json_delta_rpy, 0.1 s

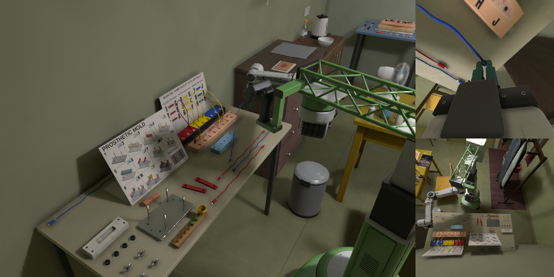R 906 -244 113, 7 2 -100, 92 -38 6, 10. Base. Camera -275 1103 1086, 63 -53 -57, -65 -76 -1

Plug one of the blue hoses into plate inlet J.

{"arm": {"position": {"x": 10.4, "y": 4.1, "z": -1.4}, "rotation": {"roll": 5.4, "pitch": -2.9, "yaw": -4.2}, "grip": 0.00}}
